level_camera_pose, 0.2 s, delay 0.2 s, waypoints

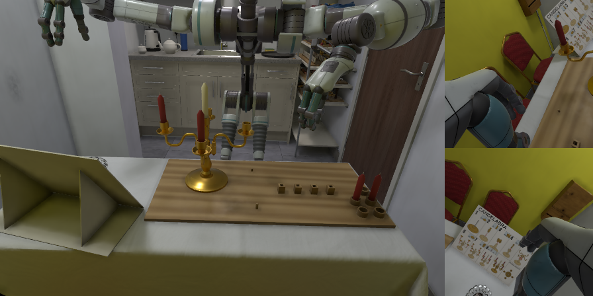R -469 81 900, 0 100 0, -16 0 -99, 119, tips 21 -14 152, 30 130 154, 6 130 155. L 255 269 698, -1 100 0, 63 0 77, 34, tips 21 -31 153, 34 -85 155, 9 -85 154. Base. Camera 565, 1 46 89, 100 -1 0
R383520475500600500484500401119t500500500i500500500m500500500 L564567424499600500563500577034t500500500i500500500m500500500 B500500500

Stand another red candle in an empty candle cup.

L579575423499600500561500579034
